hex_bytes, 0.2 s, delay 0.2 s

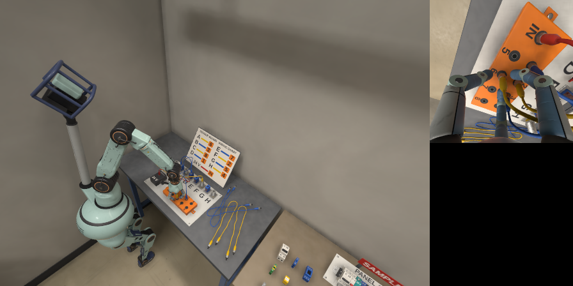R -174 1130 786, 0 100 0, 67 0 74, 37, tips 0 -26 147, 23 13 147, -23 14 146. Base. Camera 1191, 5 64 77, 100 -7 0

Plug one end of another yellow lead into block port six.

7F38087E4800800800D188008477F97CE7E97FF82F7E5801800800800
